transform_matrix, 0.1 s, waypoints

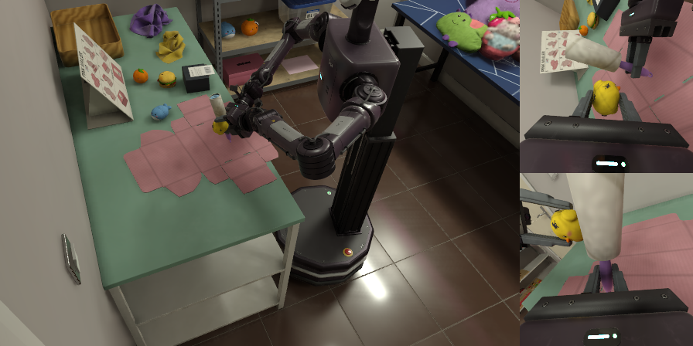R 487 -63 888, 61 72 -33, 64 -70 -32, 20. L 500 2 973, 57 -58 -57, -58 20 -79, 47. Base. Camera 564 1160 2015, -12 -65 -75, -99 14 4
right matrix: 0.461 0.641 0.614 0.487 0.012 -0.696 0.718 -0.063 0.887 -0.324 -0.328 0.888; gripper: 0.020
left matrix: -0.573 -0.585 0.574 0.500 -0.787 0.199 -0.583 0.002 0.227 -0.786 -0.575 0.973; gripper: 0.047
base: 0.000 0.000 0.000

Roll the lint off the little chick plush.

right matrix: 0.404 0.575 0.712 0.461 -0.231 -0.689 0.687 -0.056 0.885 -0.442 -0.146 0.910; gripper: 0.000
left matrix: -0.622 -0.528 0.579 0.500 -0.769 0.271 -0.579 0.002 0.148 -0.805 -0.574 0.974; gripper: 0.046
